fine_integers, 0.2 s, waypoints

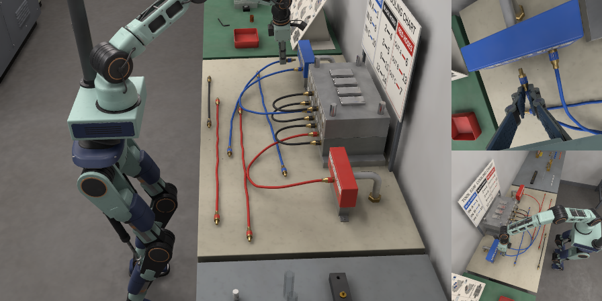R 621 392 95, 9 22 -97, 0 -98 -22, 9. Base. Camera 384 -1483 1095, 0 79 -61, 100 -2 -3
62083,39223,9517,-29176,84,-1289,922,0,0,0

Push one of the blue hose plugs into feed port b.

62075,39143,9508,-29186,65,-1298,0,15,0,-1
